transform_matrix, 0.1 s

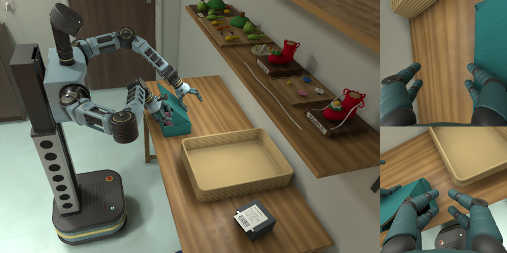R 465 -175 190, 60 -9 -80, -36 -92 -17, 16, tips 19 -16 131, 19 16 131, -19 16 131, -19 -17 131. L 657 12 117, 58 -26 -77, -79 4 -61, 85, tips 19 51 131, 19 -50 131, -19 -51 131, -19 51 131. Base. Camera 211 -1249 1070, 25 72 -64, 96 -28 7
right matrix: 0.716 -0.358 0.600 0.465 -0.385 -0.919 -0.090 -0.175 0.583 -0.167 -0.795 0.190; gripper: 0.016; thumb: 0.019 -0.016 0.131; index: 0.019 0.016 0.131; middle: -0.019 0.016 0.131; ring: -0.019 -0.017 0.131
left matrix: -0.190 -0.793 0.579 0.657 -0.966 0.044 -0.256 0.012 0.178 -0.607 -0.774 0.117; gripper: 0.085; thumb: 0.019 0.051 0.131; index: 0.019 -0.050 0.131; middle: -0.019 -0.051 0.131; ring: -0.019 0.051 0.131
base: 0.000 0.000 0.000

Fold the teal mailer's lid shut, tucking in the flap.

right matrix: 0.660 -0.538 0.524 0.462 -0.570 -0.813 -0.118 -0.172 0.489 -0.221 -0.844 0.217; gripper: 0.006; thumb: 0.019 -0.011 0.131; index: 0.019 0.011 0.131; middle: -0.019 0.012 0.131; ring: -0.019 -0.013 0.131
left matrix: -0.191 -0.791 0.581 0.657 -0.966 0.045 -0.256 0.012 0.177 -0.610 -0.773 0.116; gripper: 0.087; thumb: 0.019 0.053 0.131; middle: -0.019 -0.051 0.132; ring: -0.019 0.050 0.131
